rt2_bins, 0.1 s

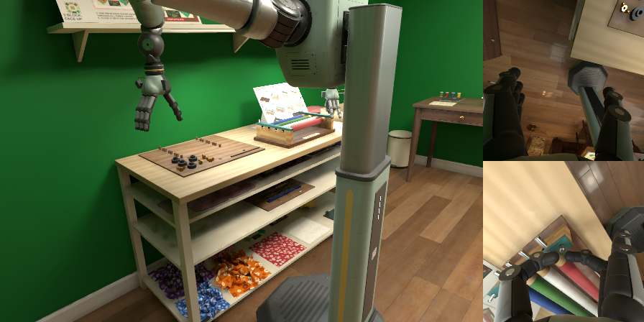R 339 -764 116, 1 0 -100, -73 69 0, 7, tips 0 -15 129, 23 86 142, 0 9 129, -23 83 143. L 427 368 293, 0 0 -100, 0 -100 0, 126, tips 0 76 145, 23 -74 147, 0 -74 147, -23 -74 147. Base. Camera -413 975 503, 60 -72 -34, -78 -63 -5

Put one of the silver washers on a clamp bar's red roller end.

0 128 128 128 128 128 128 255 128 128 128 128 127 128 128 128 128 128 128 128 128 128 128 128 128 128 0 128 128 128 128 128 128 128 128 128 128 128 128 128 128 128
